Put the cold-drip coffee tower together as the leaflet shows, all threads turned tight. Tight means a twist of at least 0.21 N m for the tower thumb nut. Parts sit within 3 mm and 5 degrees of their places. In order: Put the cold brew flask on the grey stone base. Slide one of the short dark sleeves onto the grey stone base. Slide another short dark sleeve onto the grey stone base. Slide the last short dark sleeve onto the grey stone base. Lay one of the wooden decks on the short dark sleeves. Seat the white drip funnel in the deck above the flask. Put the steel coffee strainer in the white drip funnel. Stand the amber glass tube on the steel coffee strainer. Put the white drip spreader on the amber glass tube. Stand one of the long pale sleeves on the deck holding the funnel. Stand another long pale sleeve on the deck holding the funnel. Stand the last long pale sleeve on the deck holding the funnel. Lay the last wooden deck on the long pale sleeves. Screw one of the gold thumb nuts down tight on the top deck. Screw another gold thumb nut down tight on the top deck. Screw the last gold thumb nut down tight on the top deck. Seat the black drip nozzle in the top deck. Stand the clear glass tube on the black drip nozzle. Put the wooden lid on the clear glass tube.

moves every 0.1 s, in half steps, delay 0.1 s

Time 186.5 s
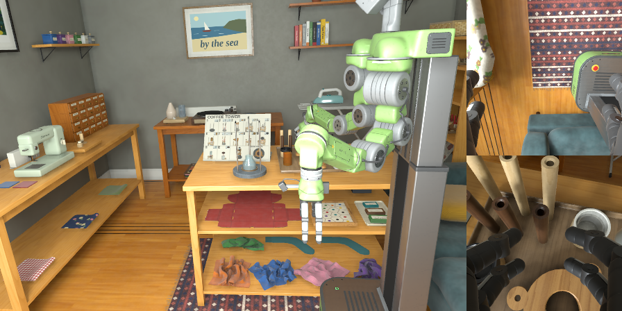C518 R597639769488573567598500518043t519470647i518529646m482529646r482470647e623596653 L545625473499600500515500599126t518574647i518426647m482426647r482574647e598591518

R490522520500498500500t500507498i500491498m500491498r500509498
R489530528t500502500i500499500m500499500r500502500
R489532528t500503499i500496499m500496499r500504499
R492530525t500510497i500486496m500486496r500514496
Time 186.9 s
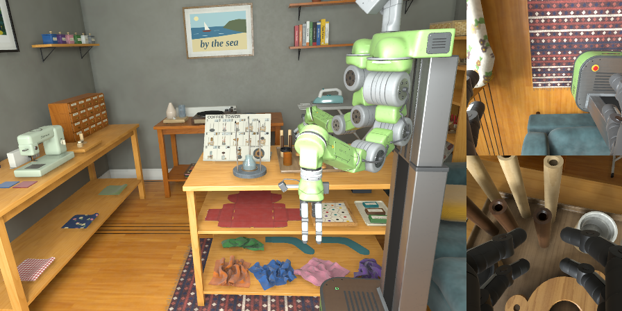C518 R595642773487573567598500518033t519475646i518524645m482524645r482476646e622596656 L544625473499600500515500599126t518574647i518426647m482426647r482574647e598591518

R493524520t500502500i500496500m500497500r500504500
R496516510t500497502i500504502m500503502r500496502
Ri500509503r500491503
R497502497t500497501
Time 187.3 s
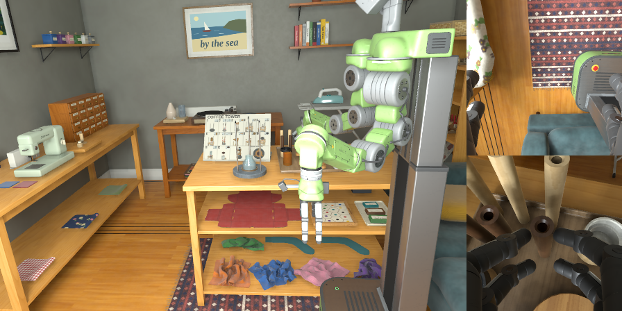C518 R594647778487573567598500518025t519478646i518519645m482520645r482481645e621597661 L544625473499600500515500599126t518574647i518426647m482426647r482574647e598591518

hold
Rm500501500
hold
R496502499
R493504499
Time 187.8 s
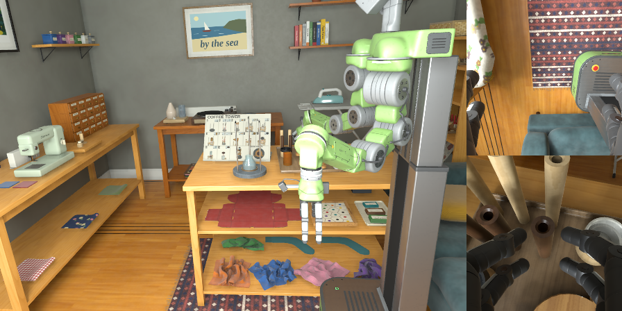C518 R594647777487573567598500518034t519475647i518525647m482525647r482475647e621597661 L544625473499600500515500599126t518574647i518426647m482426647r482574647e598591518

hold
hold
hold
R497500497t500504500i500496500m500496500r500504500
Rt500510500i500491500m500490500r500510500
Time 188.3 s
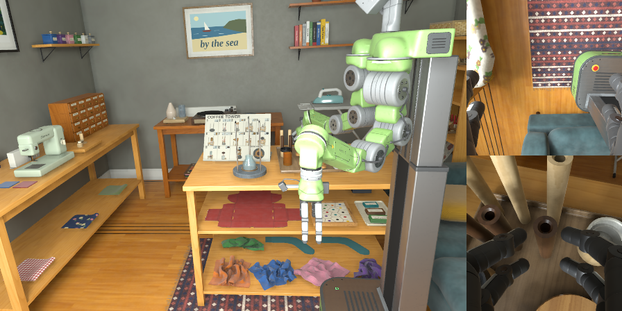C518 R594648778487573567598500518034t519475647i518525647m482525647r482475647e621597661 L544626473499600500515500599126t518574647i518426647m482426647r482574647e598591518

Rt500512500i500488500m500488500r500512500
Rt500503500i500497500m500497500r500503500
Rt500505498i500492497m500492497r500508497
Rt500510495i500484493m500486493r500514493
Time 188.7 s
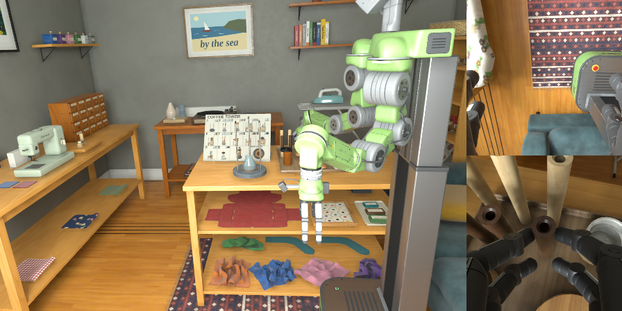C518 R594647777487573567598500518017t519484647i518518647m482515647r482485647e621597661 L545626473499600500515500599126t518574647i518426647m482426647r482574647e598591518

Rt500515493i500478490m500480490r500521490
Ri500480492m500485493r500515493
R496496499t500515494m500490496
R496482499501498499500r500510496
